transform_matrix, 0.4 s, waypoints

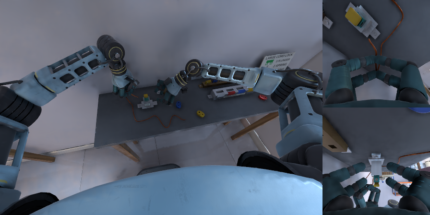R 463 -55 897, -2 71 -70, -100 -3 0, 38, tips 19 -27 112, 19 27 112, -19 27 112, -19 -27 111. L 497 85 925, 0 0 -100, -71 71 0, 0, tips 19 4 110, 19 -6 110, -19 -5 111, -19 5 110. Base. Head -10 58. Camera 122 -12 1358, 52 -9 -85, -17 -98 0
right matrix: 0.016 -1.000 -0.021 0.463 -0.703 -0.026 0.710 -0.055 -0.711 0.004 -0.704 0.897; gripper: 0.038; thumb: 0.019 -0.027 0.112; index: 0.019 0.027 0.112; middle: -0.019 0.027 0.112; ring: -0.019 -0.027 0.111
left matrix: -0.708 -0.706 -0.004 0.497 -0.706 0.708 -0.003 0.085 0.005 0.001 -1.000 0.925; gripper: 0.000; thumb: 0.019 0.004 0.110; index: 0.019 -0.006 0.110; middle: -0.019 -0.005 0.111; ring: -0.019 0.005 0.110
base: 0.000 0.000 0.000
head: -0.174 1.012

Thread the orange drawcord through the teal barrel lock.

right matrix: 0.016 -1.000 -0.021 0.464 -0.703 -0.026 0.710 -0.056 -0.711 0.004 -0.704 0.896; thumb: 0.019 -0.028 0.112; index: 0.019 0.028 0.112; middle: -0.019 0.028 0.111; ring: -0.019 -0.028 0.112
left matrix: -0.659 -0.752 -0.006 0.482 -0.752 0.659 -0.003 0.070 0.006 0.003 -1.000 0.933; thumb: 0.019 -0.014 0.090; index: 0.019 0.019 0.080; middle: -0.019 0.020 0.079; ring: -0.019 -0.019 0.080
base: 0.000 0.001 0.000
head: -0.171 1.011
